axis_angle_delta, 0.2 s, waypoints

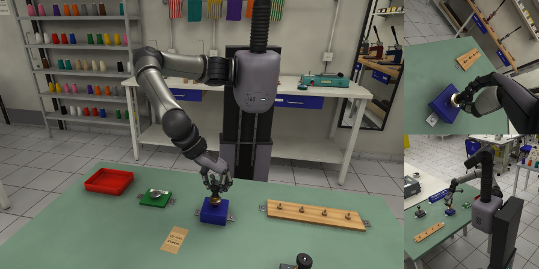R 489 -154 101, 0 -1 -100, 14 99 -2, 21, tips 13 23 104, 20 56 105, 6 56 105, -8 34 53. Base. Camera 1029 -161 501, -91 -5 -42, -5 100 0

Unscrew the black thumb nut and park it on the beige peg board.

position: 0.0 0.2 0.1; rotation: 0.02 0.00 1.00 37.1; gripper: 0.5; thumb: 0.0 1.0 -0.2; index: -0.1 -0.7 -0.2; middle: 0.0 -0.5 -0.2; ring: 0.0 0.0 -0.2
base: 0.0 0.0 0.0
